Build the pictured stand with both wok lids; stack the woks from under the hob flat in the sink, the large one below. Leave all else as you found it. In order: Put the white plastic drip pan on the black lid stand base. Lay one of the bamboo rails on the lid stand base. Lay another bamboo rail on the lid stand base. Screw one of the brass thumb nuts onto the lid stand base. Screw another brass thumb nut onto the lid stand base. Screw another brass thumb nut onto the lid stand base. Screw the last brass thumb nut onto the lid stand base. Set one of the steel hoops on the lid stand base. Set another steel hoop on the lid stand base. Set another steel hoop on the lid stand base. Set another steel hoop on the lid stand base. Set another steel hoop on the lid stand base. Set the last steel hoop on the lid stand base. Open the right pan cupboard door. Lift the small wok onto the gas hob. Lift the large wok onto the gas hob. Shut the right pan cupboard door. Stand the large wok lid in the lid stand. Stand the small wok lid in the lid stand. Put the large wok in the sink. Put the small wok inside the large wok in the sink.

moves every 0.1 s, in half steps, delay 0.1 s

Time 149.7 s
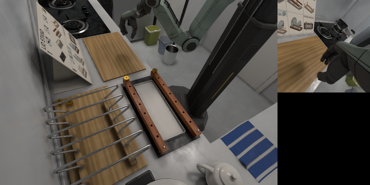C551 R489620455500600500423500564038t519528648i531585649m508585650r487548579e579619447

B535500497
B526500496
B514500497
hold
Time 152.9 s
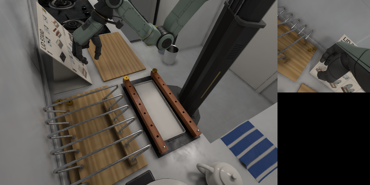C551 R451611380501600501414501449032t519530649i531582650m508582649r487549580e536606428

R442504414498464502500
R444512417498466502500
R451528424498470502500
R457542434498472502500
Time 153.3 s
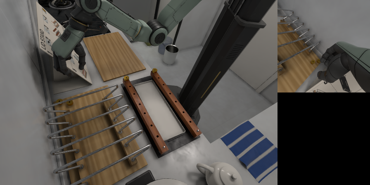C551 R439612361501600501431501427032t519530649i531582650m508582649r487549580e524594420

R464564447498478502500
R469582461498484502500
R481590475498490502500
R490584488497494504500
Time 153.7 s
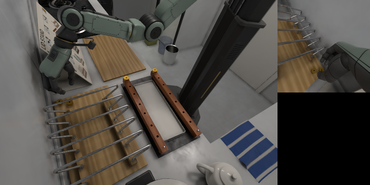C551 R431625349501600501446502416032t519530649i531582650m508582649r487549580e517586415

R496558497
R500524502
hold
R500502502
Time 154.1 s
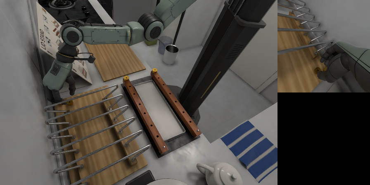C551 R430637347500600500448500415032t519530649i531582650m508582649r487549580e517586415

hold
hold
hold
R500522502
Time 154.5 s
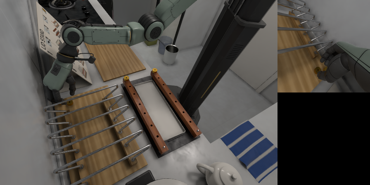C551 R430637347500600500448500415032t519530649i531582650m508582649r487549580e518586415

R497544504
R497548504
R498538502
R500522500500502500500
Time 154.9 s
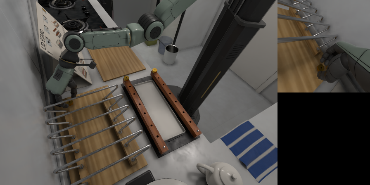C551 R429646347500600500448500415032t519530649i531582650m508582649r487549580e517586415

hold
hold
hold
Rt500503500i500498500m500499501
Rt500506500i500495500m500496501
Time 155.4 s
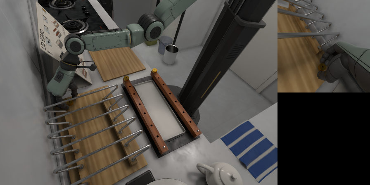C551 R429648347500600500447500415032t519530649i531582650m508582649r487549580e517586415

Rt500506500i500495500m500495500
Rt500505500i500495500m500494500
Rt500505500i500495500m500494500
Rt501506498i500497499m500497499
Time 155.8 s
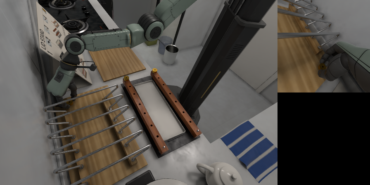C551 R429648347500600500447500415022t519536649i531576650m508576650r487549580e517586415

Rt502519494i499492497m500493496r500500497
Rt503529489i498487495m499488494r500500496
Rt503526491m499489495
Rt503527490i498485495m499487494r500500496
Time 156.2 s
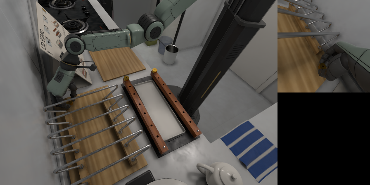C551 R429648347500600500447500415017t520539648i531575650m508575649r487549577e517586415

hold
Rr500500497
Rt503525491m500488495r500501497
hold
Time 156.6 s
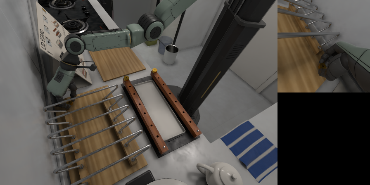C551 R429648347500600500447500415016t520540648i532575650m508574649r487549573e517586415

Rt503524491i497486495r500501497
hold
Rt503523492i497487496m500489496r500501497
hold
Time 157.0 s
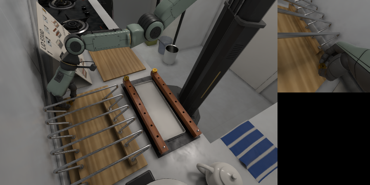C551 R429648347500600500447500415016t520539648i532575650m508574649r487550570e517586415

Rr500501498
R500494500t502522493i497487496m499490496r500501499
R500470500
R502442500t502521493
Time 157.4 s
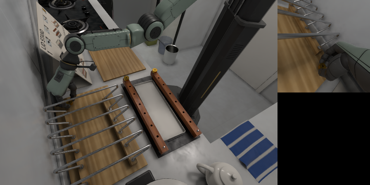C551 R429646347500600500447500415017t520539648i532575650m508575649r486551568e517586415

R504416501500498500500t502520493i497488496
R508402500m500491496
R517396495500494498500
R532400493500488498500
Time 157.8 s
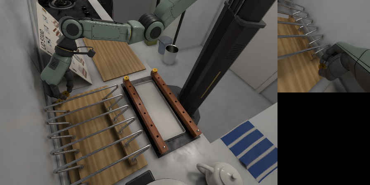C551 R431628347500600500448500414017t519539648i531575650m508574649r486551567e517586415

R552412486500482500500
R571430482500476498500
R588452480500470498500
R597470478500466498500
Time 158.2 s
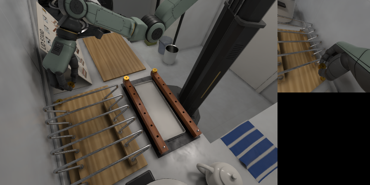C551 R443610344499600500461499408017t519539648i531575650m508574649r486551567e519587413

R603490475500464498500
R603502475500464498500
R605512475501464496500
R603514477500464498500
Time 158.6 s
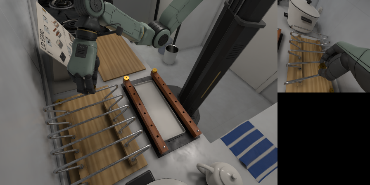C551 R465608339499600500487499401017t519539648i531575650m508574649r486551567e526593412

R603516477500464498500
R605516475500464498500
R603514475500464498500
R603514475500464498500
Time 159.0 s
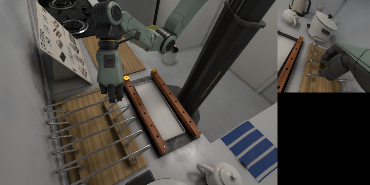C551 R488611334499600499514500401017t519539648i531575650m508574649r486551567e535599410

R605514477500464498500
R605514477500464498500
R603514475501464496500
R603514475500464498500
